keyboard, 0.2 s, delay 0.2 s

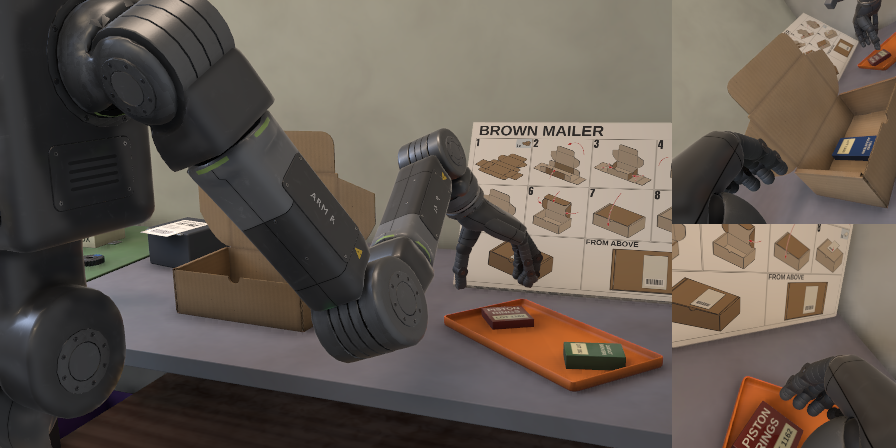R 213 352 1143, -3 98 19, 97 -1 24, 76, tips 15 1 124, 21 92 126, 4 92 125, -12 93 122, -27 92 108. L -382 250 1280, 36 93 11, -89 38 -27, 80, tips 14 1 124, 21 -94 125, 4 -94 125, -13 -94 122, -28 -96 107. Base. Camera 427, -1 22 97, 100 4 0

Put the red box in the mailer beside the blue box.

R> d1 f1
